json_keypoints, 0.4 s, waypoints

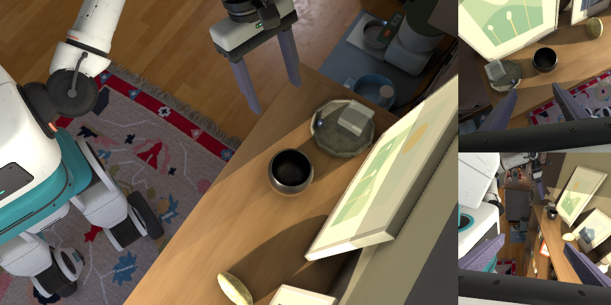R 311 -52 1347, -9 90 -43, 99 12 5, 128. L 284 536 1248, 44 2 -90, 4 -100 0, 76. Camera 598 267 2017, -32 17 -93, 55 83 -4
{"right": {"points": [321.2, -160.4, 1398.1, 237.3, -61.4, 1343.0, 384.0, -43.4, 1350.8]}, "left": {"points": [230.4, 534.1, 1355.4, 285.5, 488.3, 1247.8, 281.8, 584.5, 1248.0]}}

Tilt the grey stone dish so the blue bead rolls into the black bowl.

{"right": {"points": [321.2, -160.5, 1398.1, 237.3, -61.5, 1343.0, 384.0, -43.4, 1350.8]}, "left": {"points": [254.3, 599.6, 1322.7, 324.4, 570.7, 1218.0, 296.3, 662.8, 1218.0]}}
